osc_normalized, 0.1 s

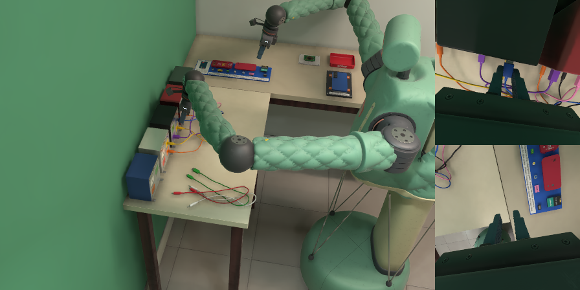R 590 -423 201, 26 0 -97, -2 -100 0, 23. L 874 -35 92, 26 -1 -97, -3 -100 0, 17. Base. Camera 492 1458 1366, 11 -72 -68, -99 -16 1

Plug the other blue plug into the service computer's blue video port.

[0.000, 0.000, 0.000, 0.000, 0.000, 0.000, 0.58, 0.014, -0.001, -0.001, 0.000, 0.000, 0.000, 1.00, 0.000, 0.000, 0.000]
